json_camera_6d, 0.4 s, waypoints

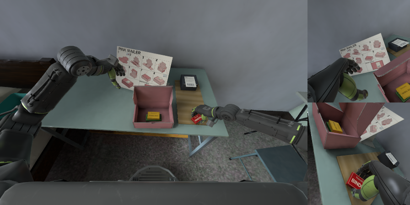R 277 102 705, -1 60 80, -57 -66 49, 39, tips 16 18 125, 21 72 126, 4 72 125, -13 72 121, -27 68 109. L -161 -109 529, 22 51 84, -8 86 -50, 64, tips 15 -7 124, 21 -86 125, 4 -87 125, -13 -87 122, -27 -88 110. Base. Head 0 53. Camera 1434, 0 -61 -80
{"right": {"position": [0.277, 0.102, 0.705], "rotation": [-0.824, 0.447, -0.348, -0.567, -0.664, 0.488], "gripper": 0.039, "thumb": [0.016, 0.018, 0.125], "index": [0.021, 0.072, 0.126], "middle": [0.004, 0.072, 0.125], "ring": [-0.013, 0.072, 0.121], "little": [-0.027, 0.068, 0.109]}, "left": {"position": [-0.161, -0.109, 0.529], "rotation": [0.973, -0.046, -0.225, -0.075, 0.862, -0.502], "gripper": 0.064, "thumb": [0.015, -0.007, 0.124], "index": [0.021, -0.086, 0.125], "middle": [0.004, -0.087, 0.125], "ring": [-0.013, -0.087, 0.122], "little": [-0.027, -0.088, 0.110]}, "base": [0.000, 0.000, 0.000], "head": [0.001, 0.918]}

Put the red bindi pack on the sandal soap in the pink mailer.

{"right": {"position": [0.254, 0.067, 0.637], "rotation": [-0.876, 0.383, -0.294, -0.483, -0.705, 0.519], "gripper": 0.024, "thumb": [0.016, 0.031, 0.123], "index": [0.021, 0.065, 0.125], "middle": [0.004, 0.068, 0.124], "ring": [-0.013, 0.071, 0.122], "little": [-0.028, 0.067, 0.109]}, "left": {"position": [-0.161, -0.109, 0.528], "rotation": [0.973, -0.046, -0.225, -0.075, 0.861, -0.502], "gripper": 0.065, "thumb": [0.015, -0.007, 0.124], "index": [0.021, -0.086, 0.125], "middle": [0.004, -0.087, 0.125], "ring": [-0.013, -0.088, 0.122], "little": [-0.027, -0.088, 0.110]}, "base": [0.000, 0.000, 0.000], "head": [0.002, 0.918]}
